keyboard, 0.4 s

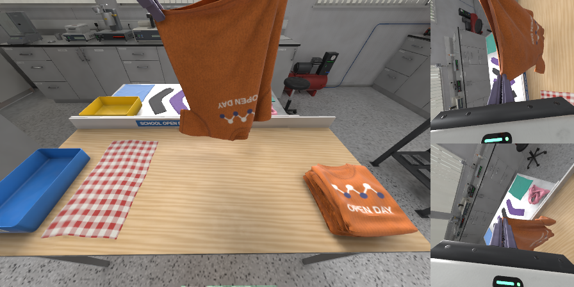R 168 -49 479, -12 57 81, 34 79 -51, 3. L -139 27 471, 29 70 66, 3 68 -73, 3. Base. Head 0 46. Camera 551, 0 72 70, 100 0 0

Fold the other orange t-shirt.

R> d10 f12 w19 k1 e6 j5 x2 L> d4 r18 w21 i5 q5 j5 x3
